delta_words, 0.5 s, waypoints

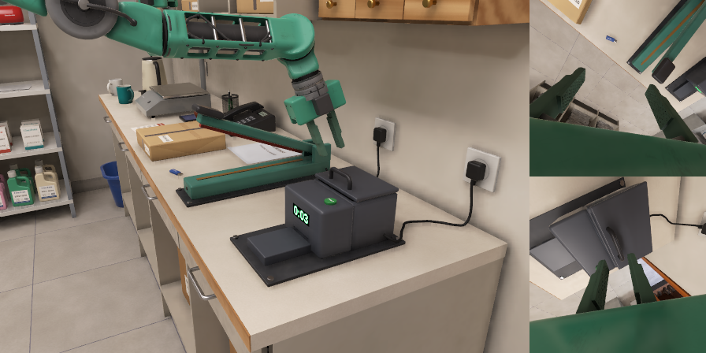R 138 293 860, 35 94 -3, 88 -32 34, 32. L -284 87 1225, 0 100 0, 77 0 -63, 104. Base. Camera 1359, -1 37 93, 100 2 0

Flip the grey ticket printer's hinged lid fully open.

R right 24 down 63 ccw 4 tipright 2 L right 0 tipaway 0 B500500500
